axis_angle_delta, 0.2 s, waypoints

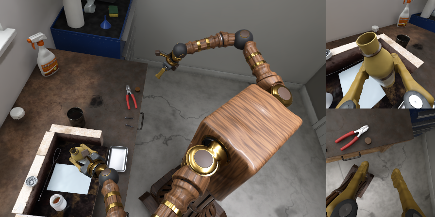R 574 -95 1070, 33 10 -94, 30 -95 0, 59. L 414 499 1061, 90 13 -42, 26 -93 27, 51. Camera -33 591 1992, 36 -46 -81, -65 -75 14

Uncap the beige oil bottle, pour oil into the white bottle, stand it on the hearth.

right position: 0.1 0.1 -0.1; rotation: -0.52 0.85 -0.12 0.6
left position: 1.7 -3.0 -2.2; rotation: 0.73 0.09 -0.68 19.0; gripper: 4.2
